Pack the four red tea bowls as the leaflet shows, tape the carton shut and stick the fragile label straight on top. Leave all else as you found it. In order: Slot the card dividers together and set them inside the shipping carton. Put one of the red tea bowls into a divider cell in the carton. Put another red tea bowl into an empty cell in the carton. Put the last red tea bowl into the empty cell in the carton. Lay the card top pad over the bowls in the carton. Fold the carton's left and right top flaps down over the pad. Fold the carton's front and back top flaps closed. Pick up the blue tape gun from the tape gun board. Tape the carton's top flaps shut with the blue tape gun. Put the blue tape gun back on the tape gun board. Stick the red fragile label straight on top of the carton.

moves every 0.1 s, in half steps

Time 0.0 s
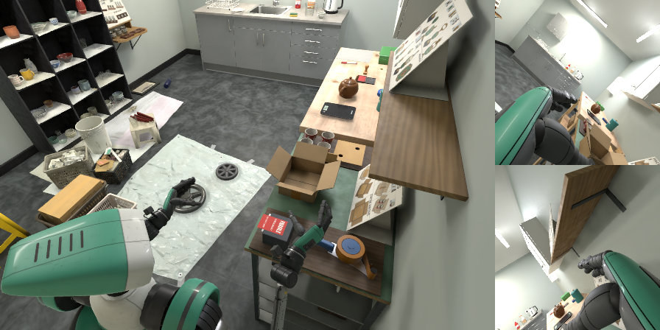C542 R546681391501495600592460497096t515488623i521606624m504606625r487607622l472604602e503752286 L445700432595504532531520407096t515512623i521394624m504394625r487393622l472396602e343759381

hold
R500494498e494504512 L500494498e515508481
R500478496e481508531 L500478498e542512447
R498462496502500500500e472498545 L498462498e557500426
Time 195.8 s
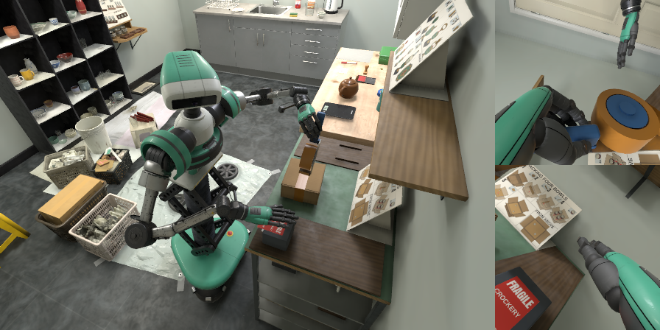C542 R518726404543590498590457495029t555604574i526643597m504654602r482644598l460623585e383717399 L566675478547570446535541584017t514477625i524447625m505444625r489444620l473442610e505686597

R466490559 L432486506503510486500 B525435480
R470488557502490494500 L436486508 B525436481
R474486555 L438486510 B524439482
R480484547 L444484506498510488500t498460484r500506497l501505498 B522444483
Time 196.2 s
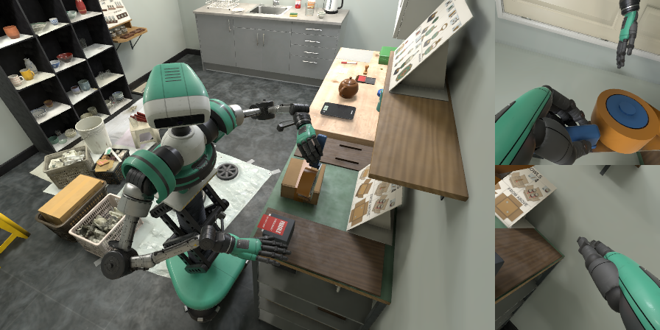C542 R507726372543590497590457490029t555604574i526643597m504654602r482644598l460623585e374718372 L558674441545570445540539583017t514477625i524447625m505444625r489444620l473442610e507686562

R497482528498494494500 L460488499496510494500 B519449484
R518478497496500494500e577506487 L489496484492508502500 B516456486
R535496461498506498500e569498482 L531506475492502508500 B513464488
R542522437502508504500 L579518483496492512500t499460484i496517491m500502499l500503499 B510473489
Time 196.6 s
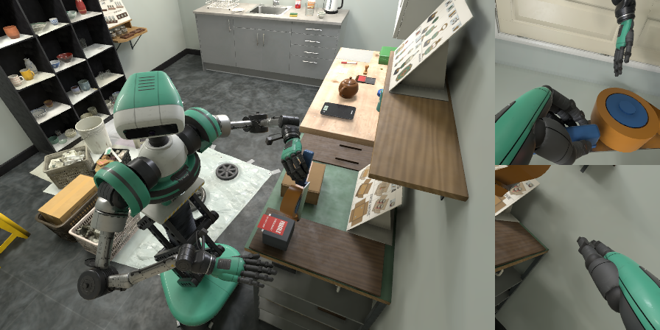C542 R495721351547588493587452490029t555604574i526643597m504654602r482644598l460623585e373718351 L543670415542567439549540578017t515477625i524447625m505444625r488444619l474442609e510690529

R542540439504510510500 L596528491499488514500 B509481493
R531528469 L574524501502490510500 B507489498
R510504498498502502500 L522506505
Re504496494 L488492512
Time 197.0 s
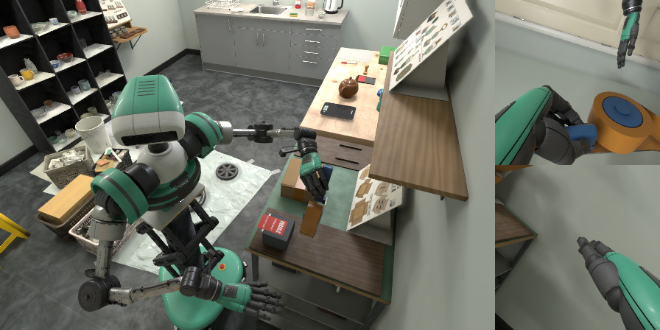C542 R500727336542590493589457484029t555604574i526643597m504654602r482644598l460623585e375718345 L556676404540571442543542580017t513476625i517445625m505444625r488444619l472443609e513691516

hold
Lt501462485i503520491m500504499r501505498
hold
hold
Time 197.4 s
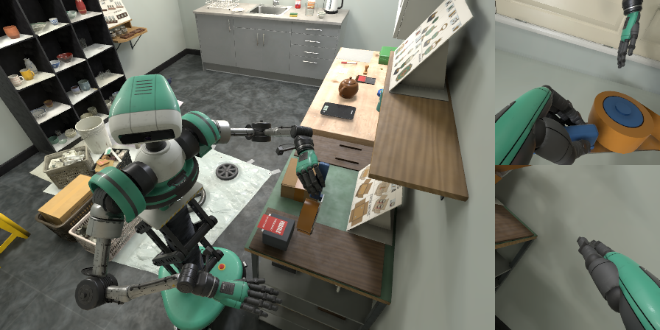C542 R499726337543590492589456484029t555604574i526643597m504654602r482644598l460623585e375718344 L554675405541570442543542580017t513476625i519445625m504444625r489444619l473443609e513691517

hold
L494494506
hold
R496498502
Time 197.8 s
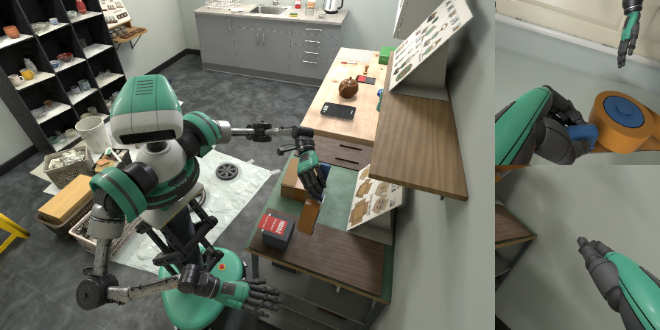C542 R499726337543590492589456485029t555604574i526643597m504654602r482644598l460623585e375718344 L554675405541570442543542580017t513476625i520445625m504444625r489444619l473443609e513691516

L500502500498492504500t502461485m500503499r500504499l499503499
L504510500496480512500
L506512504495472518500
L504512504493470518500
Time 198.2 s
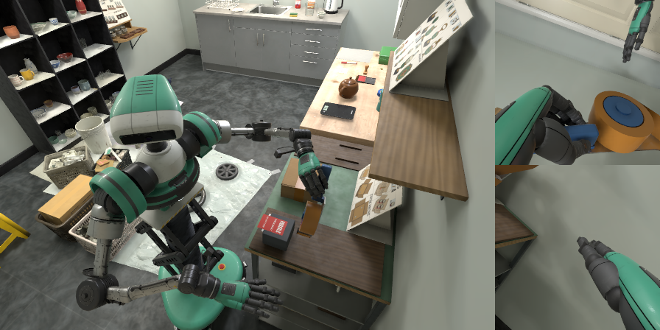C542 R499726337543590492589456484029t555604574i526643597m504654602r482644598l460623585e375718344 L556677405542573446529546584016t514476625i520445625m504444625r488444620l472443609e512691519

L504512504493468518500
L504514502493468520500
L508512502493468518500
L506514502493468518500
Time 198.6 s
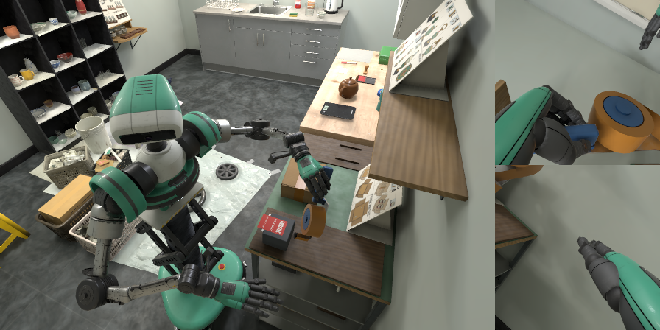C542 R499726337543590492589456484029t555604574i526643597m504654602r482644598l460623585e375718344 L558681406544576453502551586016t514476625i520445625m504444625r488444620l472443609e511691521

L506512502493468520500
L506514502493470520500
L506514502493470518500
L506512502495468518500
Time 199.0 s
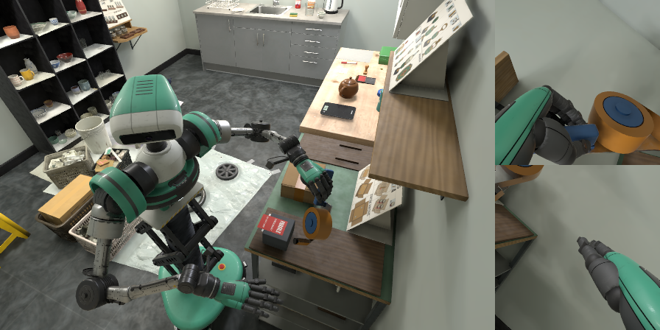C542 R499726337543590492589456484029t555604574i526643597m504654602r482644598l460623585e375718344 L560685406543581460475553581016t514476625i520445625m504444625r488444620l472443609e511693520

L508510502493468518500
L508512504493468518500
L506514504493468518500
L506514502493468518500t503461484r500505498l501503500
